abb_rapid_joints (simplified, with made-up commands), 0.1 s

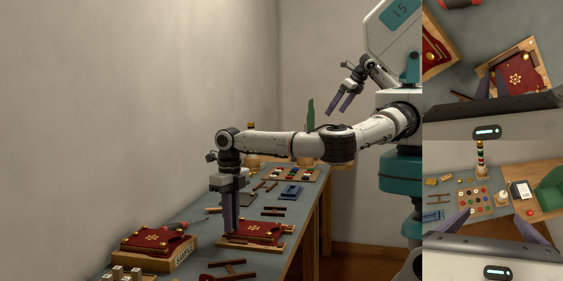R joints 76 64 -34 122 -102 110 49, 462 -330 1132, 57 -3 -82, -6 -100 0, 128. L joints 45 84 -44 82 -94 91 -8, 391 590 886, 0 0 -100, -7 -100 0, 17. Torso joints 340. Base. Camera -331 1575 1338, 61 -77 -16, -79 -62 -4
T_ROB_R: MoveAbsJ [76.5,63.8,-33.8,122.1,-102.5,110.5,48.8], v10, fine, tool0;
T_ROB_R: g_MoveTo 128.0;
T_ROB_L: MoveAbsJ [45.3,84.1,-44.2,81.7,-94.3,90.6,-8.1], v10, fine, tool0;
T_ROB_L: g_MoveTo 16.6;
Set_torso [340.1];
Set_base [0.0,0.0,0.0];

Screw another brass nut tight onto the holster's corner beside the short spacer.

T_ROB_L: MoveAbsJ [45.1,84.1,-44.0,81.7,-94.4,90.7,-33.6], v10, fine, tool0;
T_ROB_L: g_MoveTo 7.5;
